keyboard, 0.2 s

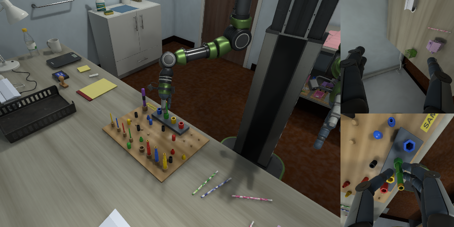R -27 679 838, 2 100 3, 20 -3 98, 17, tips 0 -17 146, 12 17 147, -12 16 147. L 366 369 352, -52 51 -69, 31 86 41, 126, tips 0 75 145, 12 -74 147, -12 -74 147. Base. Camera 775, 0 65 76, 100 1 0

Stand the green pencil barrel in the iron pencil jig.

R> z11 thumb 0 -1 0 index 0 -1 0
